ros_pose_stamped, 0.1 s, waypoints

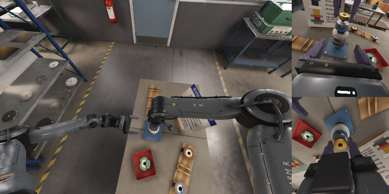R 385 -15 212, 0 0 -100, 98 -19 0, 50. L 368 105 170, 12 -93 -34, -99 -13 0, 94. Base. Camera 225 12 861, 48 9 -87, 19 -98 0
right_pose: {position: {x: 0.3849, y: -0.0146, z: 0.2117}, orientation: {x: -0.771, y: -0.637, z: 0.000, w: 0.001}}
right_gripper: {position: 0.0498}
left_pose: {position: {x: 0.3685, y: 0.1051, z: 0.1697}, orientation: {x: 0.615, y: -0.540, z: 0.432, w: 0.379}}
left_gripper: {position: 0.0937}
base: {forward: 0.0000, left: 0.0000, turn_left: 0.000}

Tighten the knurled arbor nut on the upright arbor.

right_pose: {position: {x: 0.3843, y: -0.0155, z: 0.2118}, orientation: {x: -0.583, y: -0.812, z: 0.000, w: 0.001}}
left_pose: {position: {x: 0.3681, y: 0.1052, z: 0.1697}, orientation: {x: 0.615, y: -0.542, z: 0.431, w: 0.377}}
base: {forward: 0.0001, left: -0.0003, turn_left: 0.000}
